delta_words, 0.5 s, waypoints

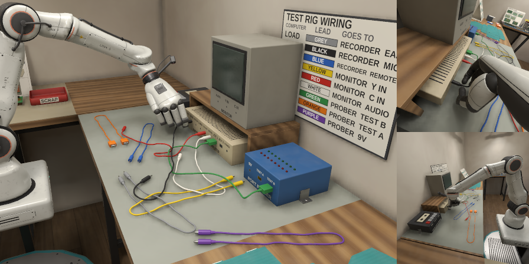R -63 489 1176, 31 94 15, 42 1 -91, 2, tips 24 50 155, 25 84 157, 9 61 104, -14 57 92, -31 57 82. Base. Camera 519, 0 40 92, 100 0 0

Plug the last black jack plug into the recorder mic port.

R right 1 up 39 near 23 ccw 3 open 7t500495500i499504499m500501501r500500501l501499503
